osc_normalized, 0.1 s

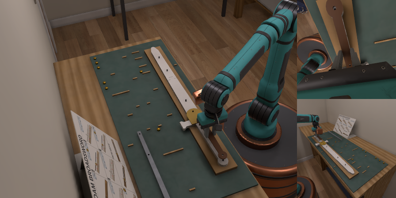R 488 342 85, 0 0 -100, 98 19 0, 24. Base. Camera 811 1183 1167, -7 -71 -70, -99 15 -5

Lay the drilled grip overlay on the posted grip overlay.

[-0.001, 0.000, -0.017, 0.000, 0.000, 0.000, 0.74, 0.000, 0.000, 0.000]
